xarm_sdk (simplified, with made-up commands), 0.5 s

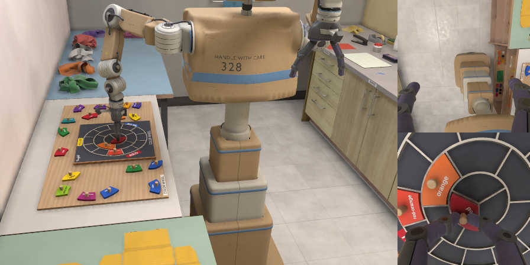R -106 -489 50, 0 -2 -100, -100 8 0, 6, tips 0 -13 145, 0 10 146. L 394 109 509, 0 0 -100, 0 -100 0, 126, tips 0 75 146, 0 -74 147. Base. Camera 1381 -420 897, -86 16 -49, 17 98 3
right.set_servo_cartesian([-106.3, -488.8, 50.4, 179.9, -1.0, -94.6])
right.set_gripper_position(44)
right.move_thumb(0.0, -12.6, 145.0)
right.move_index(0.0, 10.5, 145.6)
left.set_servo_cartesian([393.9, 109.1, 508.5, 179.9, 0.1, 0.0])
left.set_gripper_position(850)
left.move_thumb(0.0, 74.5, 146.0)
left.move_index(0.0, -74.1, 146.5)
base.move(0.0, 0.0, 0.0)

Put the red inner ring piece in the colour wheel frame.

right.set_servo_cartesian([-106.5, -488.8, 47.6, 179.9, -1.0, -94.6])
right.set_gripper_position(0)
right.move_thumb(0.0, -13.6, 145.0)
right.move_index(0.0, 9.5, 145.6)
left.set_servo_cartesian([394.1, 109.0, 508.4, 179.8, 0.0, 0.0])
base.move(0.3, -0.1, 0.0)
